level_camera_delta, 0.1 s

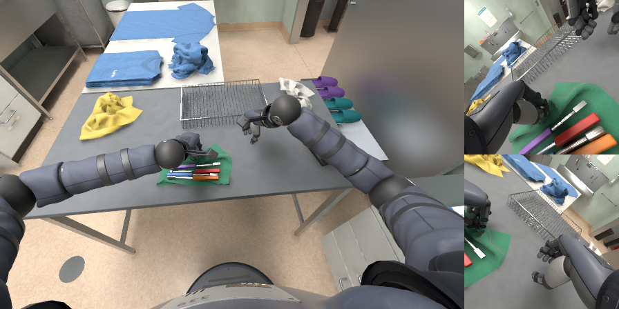R 62 514 447, -8 100 -3, -36 0 93, 30, tips 15 24 125, 21 69 125, 4 69 126, -13 70 122, -27 71 110. L -125 570 411, 4 99 14, -5 14 -99, 0, tips 17 -42 125, 26 -51 126, 4 -50 125, -13 -47 122, -28 -49 109. Base. Head -6 54. Camera 1436, 0 81 58, 100 0 0

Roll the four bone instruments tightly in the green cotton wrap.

R500500500t500500499i500500500m500499499r500500500l500500500 L500501504t501477490i494514494m500505497r500499500l500500500 B500500500 E499500
